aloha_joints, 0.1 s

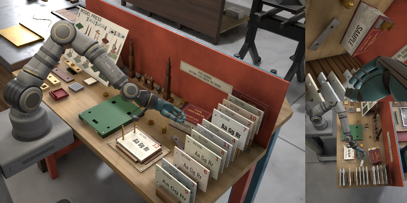R joints -12 47 -60 112 -14 -27 -47, 457 -403 1025, 5 -98 -21, 93 13 -34, 9, tips 13 28 104, 17 50 105, 3 51 106. Torso joints 592. Base. Camera -235 -948 1765, 56 57 -60, 72 -69 3
[-0.203, 0.817, -1.055, 1.961, -0.239, -0.471, -0.812, 0.12, 0.013, 0.028, 0.104, 0.017, 0.050, 0.105, 0.003, 0.051, 0.106, 0.592, 0.000, 0.000, 0.000]

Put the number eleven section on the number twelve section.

[-0.108, 0.899, -1.009, 1.935, -0.102, -0.673, -0.769, 0.11, 0.013, 0.028, 0.104, 0.017, 0.050, 0.105, 0.003, 0.050, 0.106, 0.592, 0.000, 0.000, 0.000]
